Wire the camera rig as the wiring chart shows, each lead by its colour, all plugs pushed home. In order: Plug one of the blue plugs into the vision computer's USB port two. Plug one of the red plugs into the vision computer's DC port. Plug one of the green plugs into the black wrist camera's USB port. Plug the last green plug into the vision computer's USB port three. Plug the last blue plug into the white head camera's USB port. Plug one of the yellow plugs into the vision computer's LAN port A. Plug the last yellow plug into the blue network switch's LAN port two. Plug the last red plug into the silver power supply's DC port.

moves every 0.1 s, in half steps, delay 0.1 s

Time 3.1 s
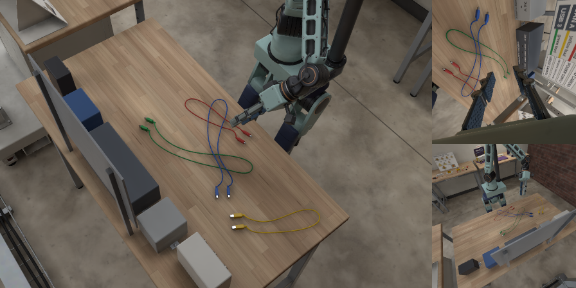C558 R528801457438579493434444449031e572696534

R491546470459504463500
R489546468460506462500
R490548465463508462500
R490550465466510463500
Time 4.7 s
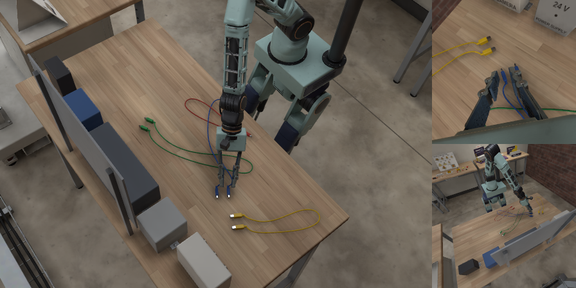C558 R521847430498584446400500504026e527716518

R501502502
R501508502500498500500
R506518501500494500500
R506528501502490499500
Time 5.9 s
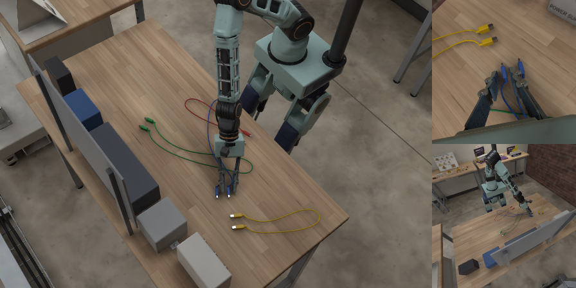C558 R522857431504584446400501494025e518724516

hold
hold
hold
hold
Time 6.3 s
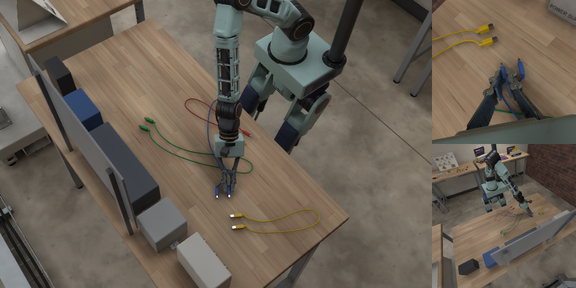C558 R522857431504584446400501494009e518724516

hold
hold
R491470504501502502500
R478438511504506505500
R462420522507512513500
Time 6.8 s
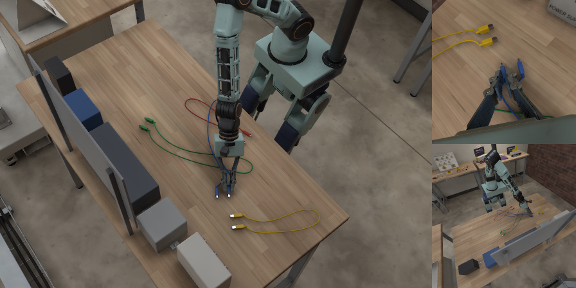C558 R520853431503584447400500495009e522719519

R445418530510518520500
R436426531510518520500
R437440533507516517500
R459468522504510509500
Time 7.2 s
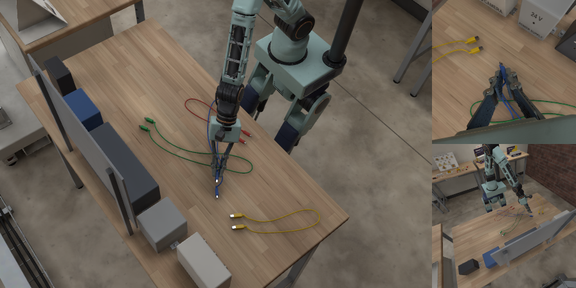C558 R509836438486587452401487506009e539706523

hold
R497500500
R499500498501500502500
hold
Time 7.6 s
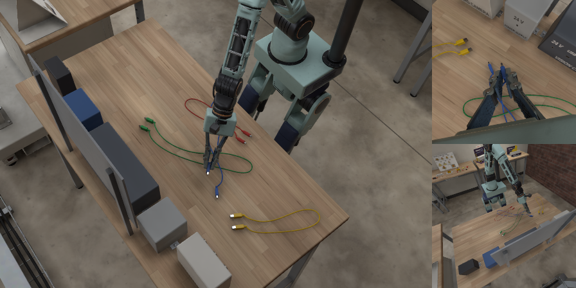C558 R505834440482587454402484509009e541706523

hold
R476506508508504501500
R448510517517508503500
R433512524525514507500
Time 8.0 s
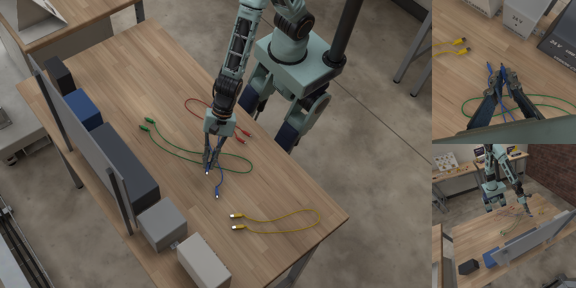C558 R502835441480589458402483510009e542707520

R428512530531518515500
R433510531532522524500
R438508530531522532500
R444508525529522541500
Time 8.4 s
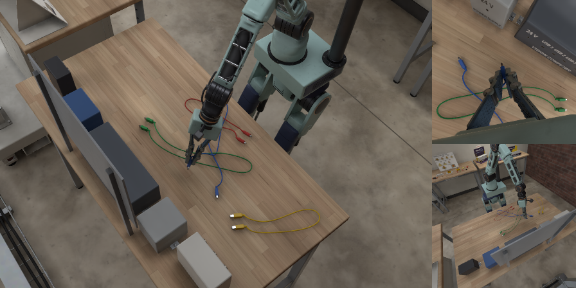C558 R487838447466592482407469518009e552711505

R454508521527520545500
R460506516525518548500
R464506516523516550500
R466508515522514551500
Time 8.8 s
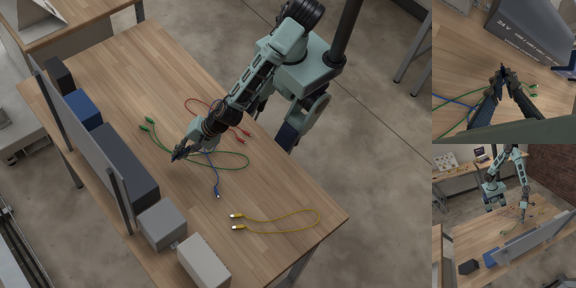C558 R476840452438578506424438521009e574727483

R467510512520512552500
R465514510519510550500
R465518510519508550500
R463524507519508550500
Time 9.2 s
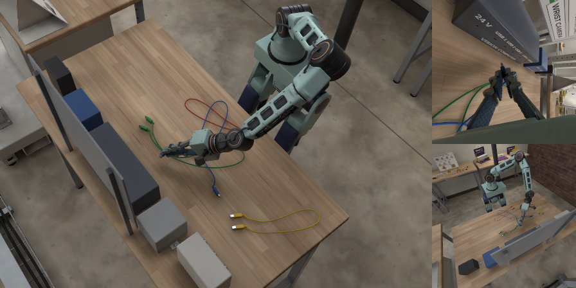C558 R469842455416549523454413515009e591757468

R460530502516508550500
R461532494513506542500
R465532489510502535500
R467524482506500523500
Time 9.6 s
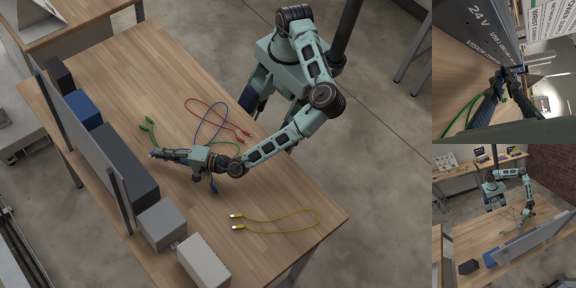C558 R460848455406515532486401506009e590790464

R469516481504500512500
R481508487
hold
hold
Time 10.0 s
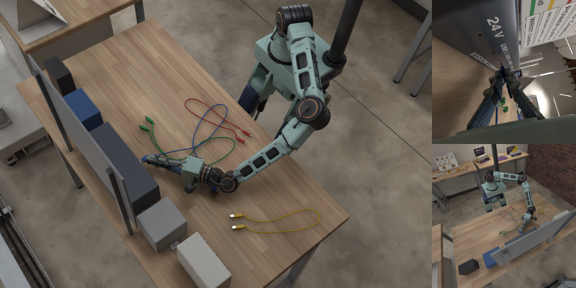C558 R455851452406506533495400503009e584797464

R500498500
hold
hold
hold
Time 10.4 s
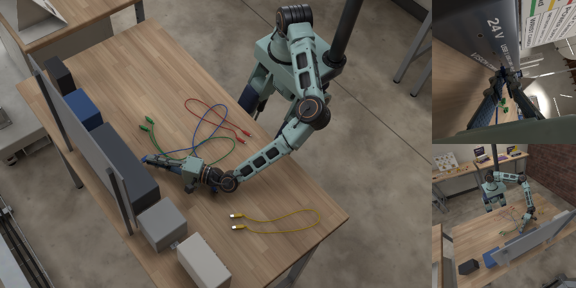C558 R455851452406506532495400503009e584797464

R496502498
R492504496500498500500
R491504494
R493502493
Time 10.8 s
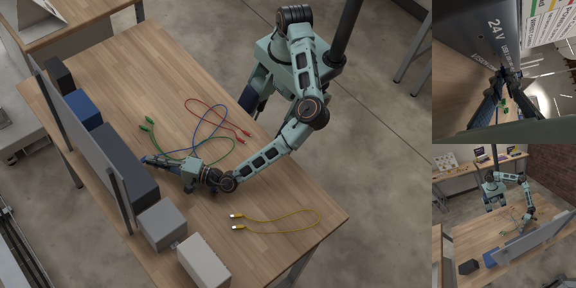C558 R454851451405506532494400503009e583798464

R491502494
R491500494
R487500492
R482500488
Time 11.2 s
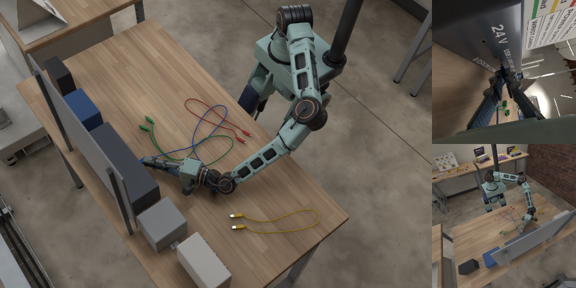C558 R453852450406506532495400503009e581798464

R482500488
hold
hold
hold
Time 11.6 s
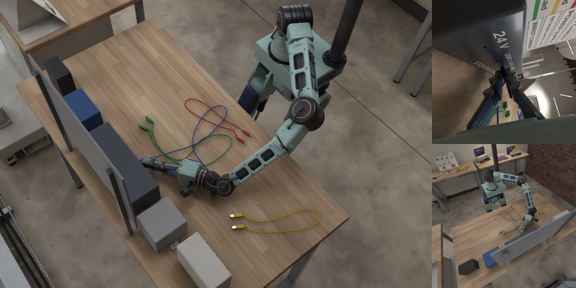C558 R452852449406506533494400503009e580798464

R488500494
R484500492
R482500488
R479500488
